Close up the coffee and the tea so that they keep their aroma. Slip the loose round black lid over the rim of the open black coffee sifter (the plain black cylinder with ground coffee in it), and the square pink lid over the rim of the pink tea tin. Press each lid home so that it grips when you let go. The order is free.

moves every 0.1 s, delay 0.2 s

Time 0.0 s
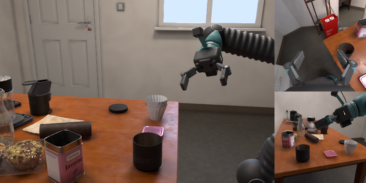C518 R547549417468545417415526547096e654554444

hold
R496505506502499500500
R489512515506496500500
R481520524510494499500
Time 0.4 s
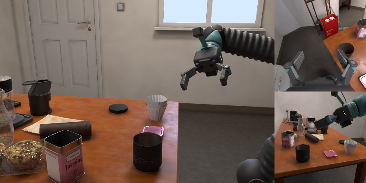C518 R546550418468545417415525546096e654553443

R476526531513492500500
R473529535515490500500
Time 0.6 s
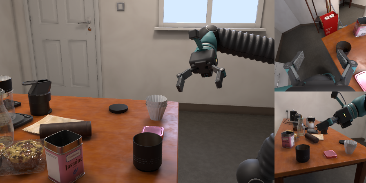C518 R542554423472551419413523544096e648551443

R472530537516490500500
R472530537516490501500
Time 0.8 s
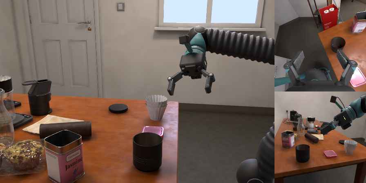C518 R537560430477560423410518540096e639547445

R473530537516489502500
R472531537516489502500
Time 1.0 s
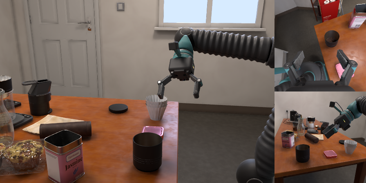C518 R531567438482568429407513535096e630545447

R472530537515489502500
R475530533514489503500
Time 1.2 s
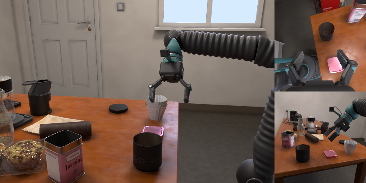C518 R525574446487575436404508528096e621544450

R481530526513490503500
R488527515510493502500
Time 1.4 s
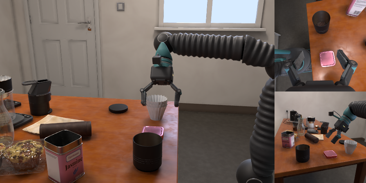C518 R519580454491581442402503520096e614543453

R495524506
R499516501
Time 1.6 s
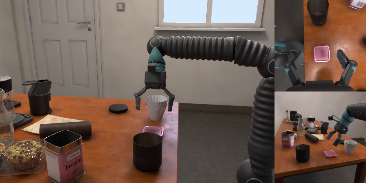C518 R516586457493585448401501515096e611543454

hold
R500501500
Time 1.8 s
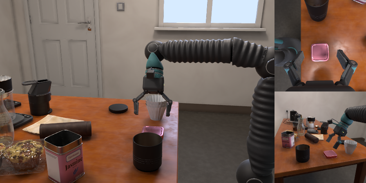C518 R516590458493586449401500514096e611543454

hold
hold
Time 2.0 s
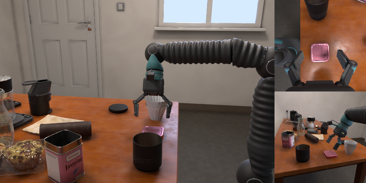C518 R516590458493586449401500515096e611543454

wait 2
R502511499500500500494
R503522498
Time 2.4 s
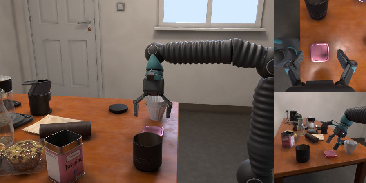C518 R516590458493586449401500515096e611543454

R502526498
R501524499
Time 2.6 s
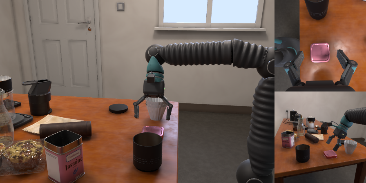C518 R516595457493586449401500515094e611543454

R500520500
R500514500
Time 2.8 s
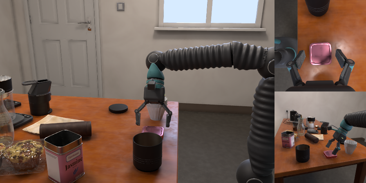C518 R517600457493586449401500514090e611543454

R500507500
hold
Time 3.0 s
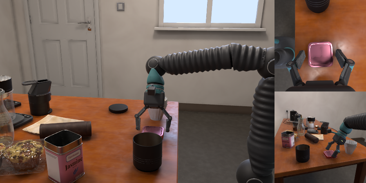C518 R517604457493586449401500515090e611543454

hold
R500499500500500500478
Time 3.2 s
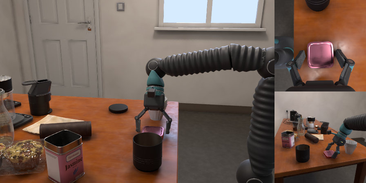C518 R517604457493586449401500515090e611543454

hold
hold
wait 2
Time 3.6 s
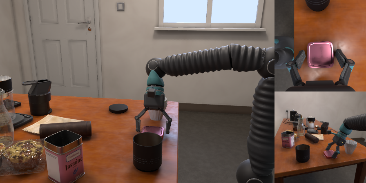C518 R517604457493586449401500515088e611543454

hold
hold
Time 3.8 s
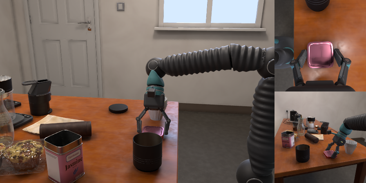C518 R517604457493586449401500515081e611543454

hold
R500486500
R498472498500502500500
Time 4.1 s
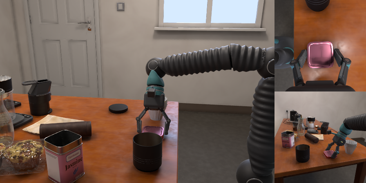C518 R517604457493586449401500515081e611543454

R489466488500505500500
R477469476500508500500
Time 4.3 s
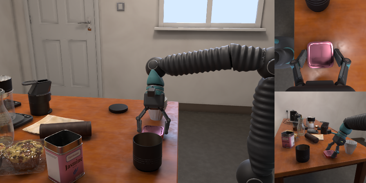C518 R517600457492586449401500515081e612543454

R469474468500510500500
R465479464499511501500
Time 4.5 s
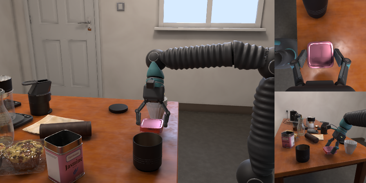C518 R513593454490586450402500520081e611543454

R463482462499511501500
R463482462499511501500
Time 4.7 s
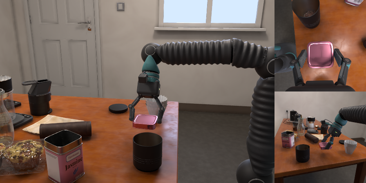C518 R506587446487586451404500527081e608543455

R463482462499510501500
R463482462499510501500
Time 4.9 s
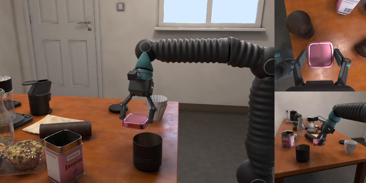C518 R499584438483586453406500535081e603543455

R463482462499511501500
R464482463499511501500
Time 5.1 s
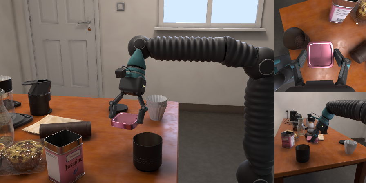C518 R491580430479586454409500541081e597544455

R467484466499510500500
R471487470499508500500
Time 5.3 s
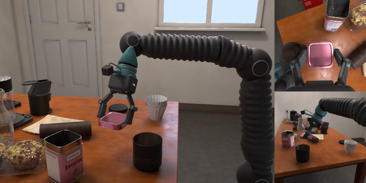C518 R483576421475586456413500549081e590545453

R478490477500506501500
R484492484500504501500
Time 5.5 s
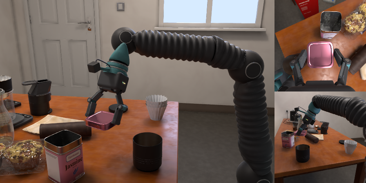C518 R476572414473586457416501554081e583546451

R491495492
R497499497499501500500
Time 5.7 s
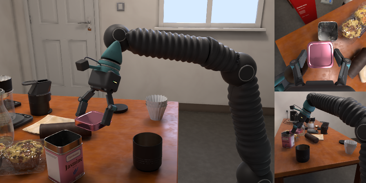C518 R472570410471586459418500558081e580548449

hold
hold
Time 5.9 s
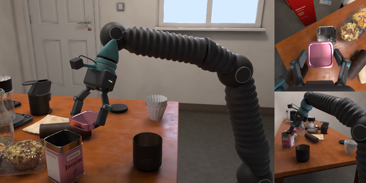C518 R471570408470586459419500558081e579548449

hold
hold
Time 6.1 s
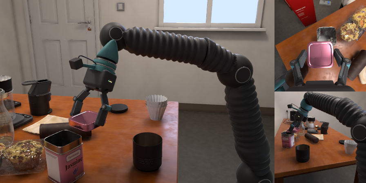C518 R471570408470586458419501559081e579548449

hold
R488500493
R476500485
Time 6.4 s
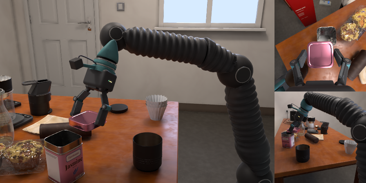C518 R471570408470586458419501559081e579548449

R470503481
R472503483500500501500
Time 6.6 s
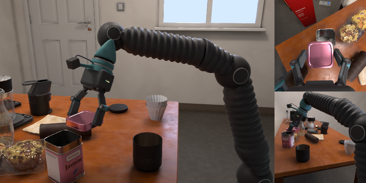C518 R466570405470586458419501559081e573550447

R479508488
R488511492
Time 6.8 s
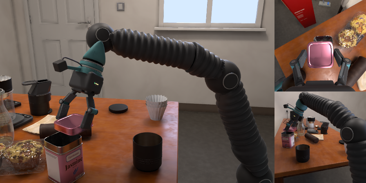C518 R460570401470586459419500559081e565553445

R495510496
R498508499
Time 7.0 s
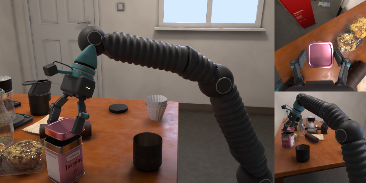C518 R457573400470586459419500559081e563555444

R500508501
R501509501
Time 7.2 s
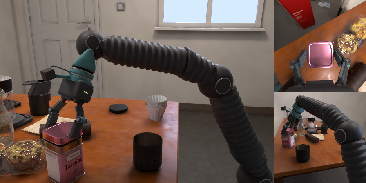C518 R456575399470586458419500559081e563554444

R501506500
hold
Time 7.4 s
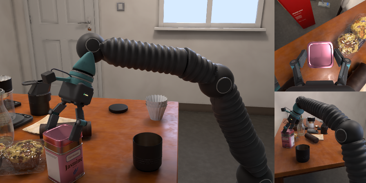C518 R456577399470586458419500559081e564554444

hold
hold
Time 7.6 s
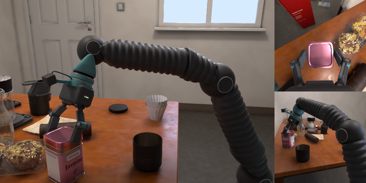C518 R456577399470586458419500559081e565554444

R500503500
R500507500
R500509500
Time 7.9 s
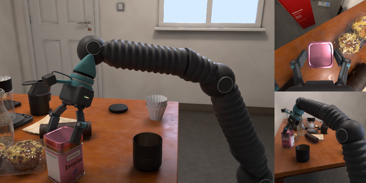C518 R456578399470586458419500559081e565554444

R500509500
R500511501
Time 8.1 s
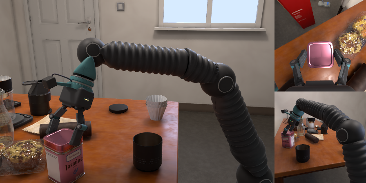C518 R456579399469586458419500559081e565553444

R500513501
hold
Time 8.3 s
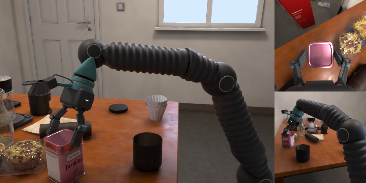C518 R456579399469585458419500559081e566553445

R500510500
hold
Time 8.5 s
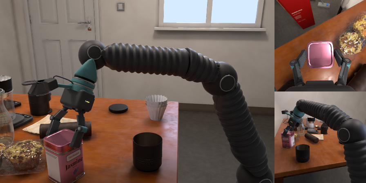C518 R456581399469585458419500559082e566553445

hold
R499504500
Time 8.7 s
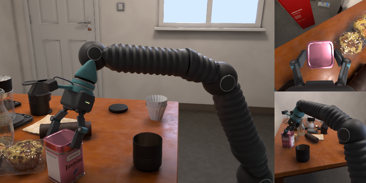C518 R456581399469585458419499559081e566553445

R499501500501500499515
hold
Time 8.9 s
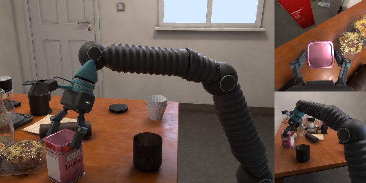C518 R456581399469585458419500559081e566553445

R500501500
hold
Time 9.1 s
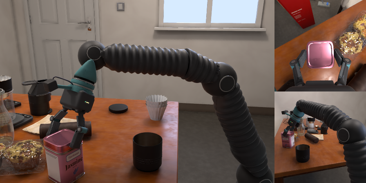C518 R456581399469585458419500559081e566553445

hold
hold
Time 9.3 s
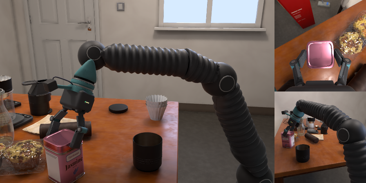C518 R456581399469586459419500559090e566553445

R500497500
R500485500
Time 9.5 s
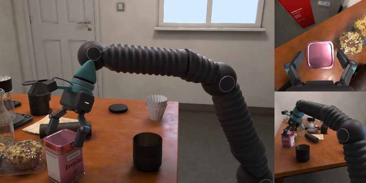C518 R456581399469586459419500559096e566553445

R501474503499502500500
R504474518499508500500
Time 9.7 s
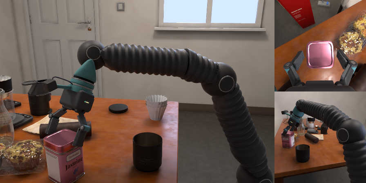C518 R456578399469586459419500559096e565554444

R507482535499513501500
R510493548498515502500
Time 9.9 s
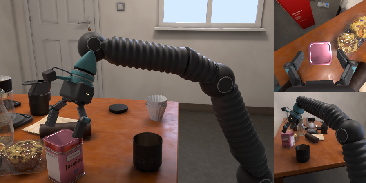C518 R457573402467586460422500563096e565553445

R512504553498515502500
R512509555499516501500
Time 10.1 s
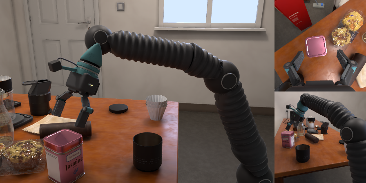C518 R459571412462584462430500571096e572550449

R512509555500516501500
R512509555500516502500
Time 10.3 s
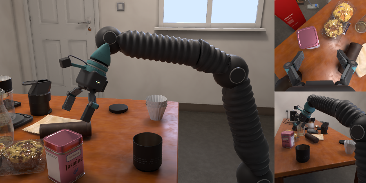C518 R461573424457583466439501579096e580547452

R512509555499516502500
R512510555499516502500
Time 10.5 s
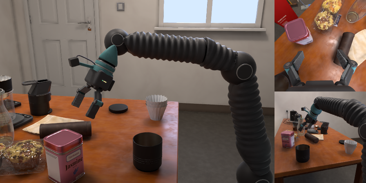C518 R464575436452583471448500586096e586546454

R512510555500516502500
R513509554501516502500
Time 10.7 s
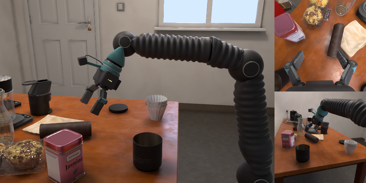C518 R466577448448581475459501591096e592544456

R512509555500516502500
R512509555500516502500
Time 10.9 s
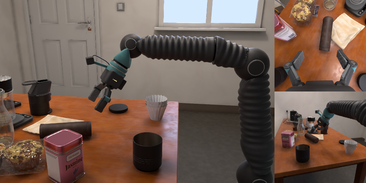C518 R469579460444581482470500595096e596544457

R512509555501516502500
R512509555501516502500
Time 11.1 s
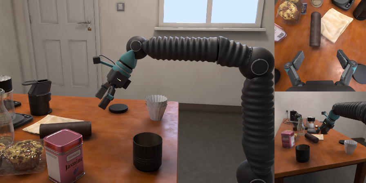C518 R471581472441579488481501598096e600543457

R512509556501516502500
R512510555501516502500
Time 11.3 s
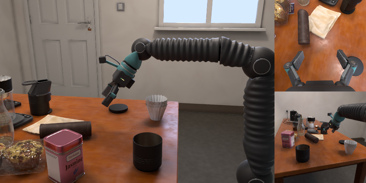C518 R474583483438578495492501600096e602543457

R512510554501516502500
R510508549501514501500
